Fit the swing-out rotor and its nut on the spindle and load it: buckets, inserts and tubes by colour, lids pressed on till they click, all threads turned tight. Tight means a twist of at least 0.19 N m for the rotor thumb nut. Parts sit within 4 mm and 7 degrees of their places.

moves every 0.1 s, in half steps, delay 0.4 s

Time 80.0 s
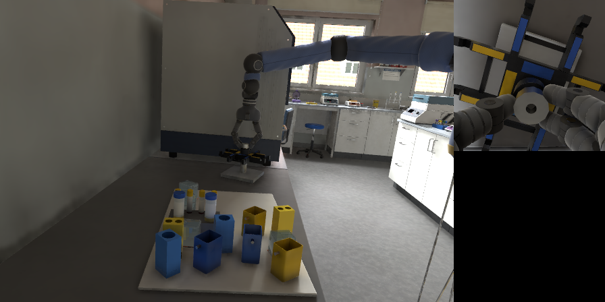C514 R528578609500600500402500518024t500475676i515523677m485521677e629461632

R501496496500510500500
R499496496500508500500
R499496494500508500500
R502496499500498500500
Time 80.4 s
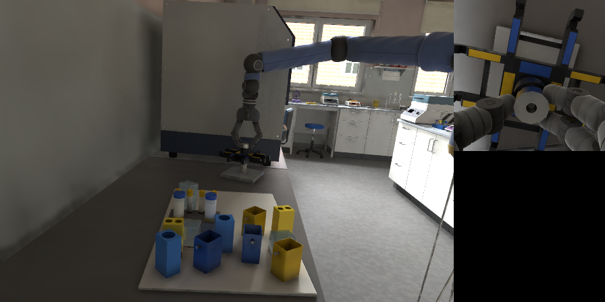C514 R528578609500600501404500529024t500475676i515523677m485521677e630462632

hold
Rt500515495i500488496
hold
hold
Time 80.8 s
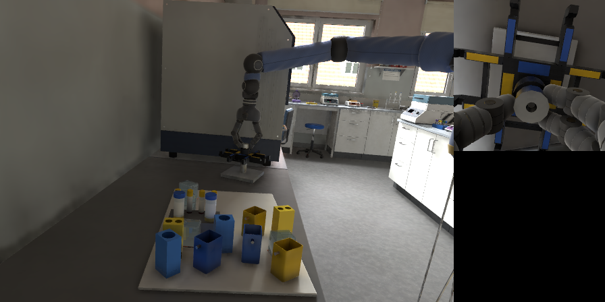C514 R528578609500600501406500534024t500475676i515523677m485520677e630462632

Rt500510497i500492498m500494498
R501494496t500502499i500498499m500499499
Rt500499500i500501500m500501500
Rt500498500i500502500m500503500
R503494497t500497500i500503500m500504500
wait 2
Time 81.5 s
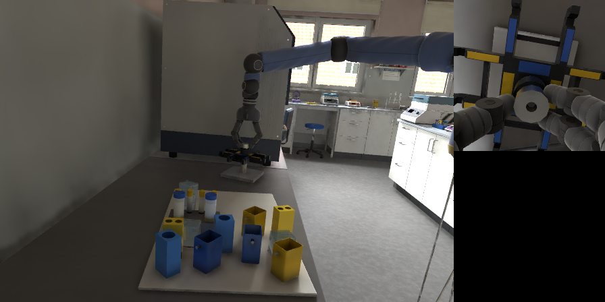C514 R528578609500600501405500532026t500474676i515525678m485521676e630462632

Ri500501500m500503501
R502488499t500499500i500501500m500503501
R503470497m500503501e497490497
R504456482500494500500i500501500m500503500e497468495
R505454462500486500500t500499500m500502500e492468492
